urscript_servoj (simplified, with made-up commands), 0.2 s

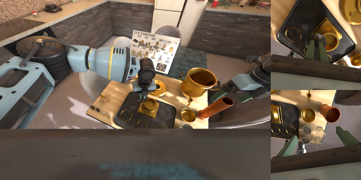R joints 129 85 -100 131 -82 97 -134, 332 -383 1053, 0 -1 -100, -1 -100 1, 110. L joints 111 5 -106 92 92 -74 93, 424 -41 921, 0 1 -100, 11 -99 -1, 11. Torso joints 468. Base. Head 0 54. Camera 146 0 1376, 58 0 -81, 0 -100 0
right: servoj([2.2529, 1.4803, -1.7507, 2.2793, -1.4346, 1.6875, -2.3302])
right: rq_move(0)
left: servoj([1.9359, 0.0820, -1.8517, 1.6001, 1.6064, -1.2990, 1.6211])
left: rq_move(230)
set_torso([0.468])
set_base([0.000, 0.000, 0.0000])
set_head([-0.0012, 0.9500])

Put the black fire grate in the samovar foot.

left: servoj([1.8937, -0.0463, -1.8534, 1.4764, 1.5970, -1.2923, 1.6328])
left: rq_move(255)
set_base([0.000, 0.000, -0.0001])
